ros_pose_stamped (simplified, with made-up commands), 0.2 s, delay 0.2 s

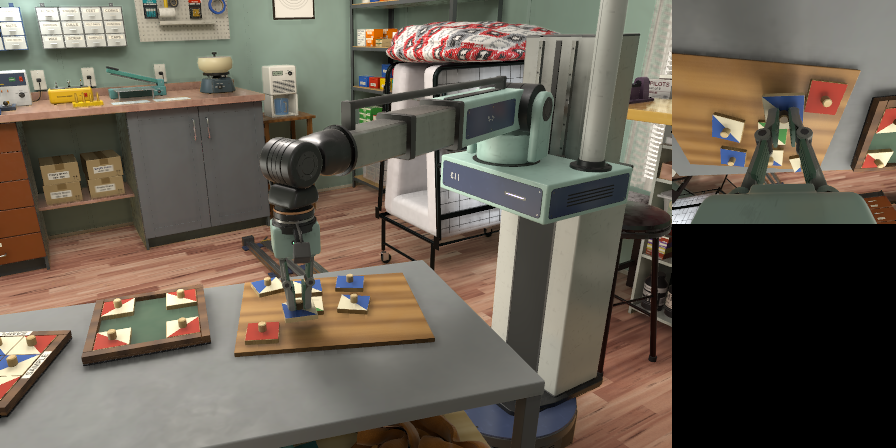R 732 236 65, 0 0 -100, 96 -27 0, 12. Base. Camera 1031 948 475, -44 -83 -34, -88 47 -3
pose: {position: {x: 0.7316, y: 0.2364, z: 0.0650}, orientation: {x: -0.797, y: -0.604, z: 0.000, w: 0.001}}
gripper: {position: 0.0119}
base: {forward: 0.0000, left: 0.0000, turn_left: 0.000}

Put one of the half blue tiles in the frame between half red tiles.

pose: {position: {x: 0.7950, y: 0.1733, z: 0.0766}, orientation: {x: -0.790, y: -0.613, z: 0.000, w: 0.001}}
gripper: {position: 0.0001}
base: {forward: 0.0000, left: 0.0002, turn_left: 0.000}
